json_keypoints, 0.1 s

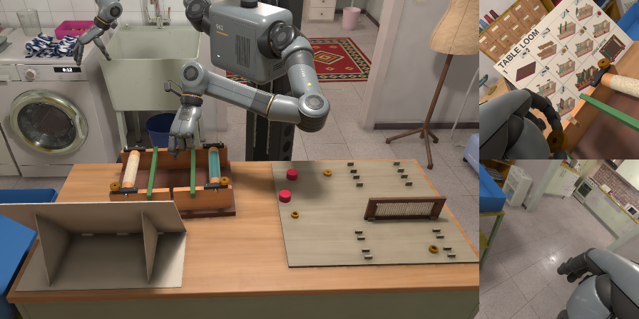R 424 -510 224, 0 -1 -100, 91 -42 0, 96, tips 17 -13 122, 29 106 123, 6 107 125, -18 107 121. L 540 194 177, 0 1 -100, -86 -51 0, 11, tips 17 -27 107, 26 -64 109, 6 -45 64, -14 -43 57. Base. Camera 1098 958 839, -58 -55 -60, -69 72 1
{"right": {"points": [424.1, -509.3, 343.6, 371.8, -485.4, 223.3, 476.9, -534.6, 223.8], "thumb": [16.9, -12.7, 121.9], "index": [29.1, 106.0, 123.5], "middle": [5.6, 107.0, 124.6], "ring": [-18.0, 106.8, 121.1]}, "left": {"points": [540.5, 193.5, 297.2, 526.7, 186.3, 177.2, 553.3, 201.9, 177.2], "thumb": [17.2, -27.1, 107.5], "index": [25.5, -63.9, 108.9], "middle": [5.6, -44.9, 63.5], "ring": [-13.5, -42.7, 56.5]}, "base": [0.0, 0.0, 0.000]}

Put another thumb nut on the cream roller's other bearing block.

{"right": {"points": [423.8, -509.3, 343.6, 371.6, -485.2, 223.4, 476.6, -534.4, 223.8]}, "left": {"points": [558.6, 135.7, 292.3, 550.3, 130.6, 172.2, 567.7, 140.4, 172.3], "thumb": [19.1, -35.1, 104.5], "index": [24.5, -55.1, 105.2], "middle": [5.6, -44.3, 64.2], "ring": [-13.5, -43.2, 56.6]}}
